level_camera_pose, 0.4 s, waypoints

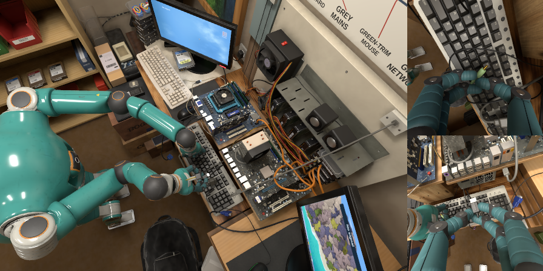R 7 806 194, 57 76 31, 31 15 -94, 0, tips 0 -10 145, 12 13 146, -12 0 144. L -30 958 340, 10 99 10, 99 -10 3, 0, tips 0 9 129, 12 -5 131, -12 5 128. Base. Camera 1776, 2 91 42, 100 -2 0
R502702298557576531531515406000t500500500i500500500m500500500 L493739335510599510599490503000t500500500i500500500m500500500 B500500500

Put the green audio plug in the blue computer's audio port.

Rt500519490i500485494m500491495 L493739335510599509599490503000t500478481i500523484m500512489
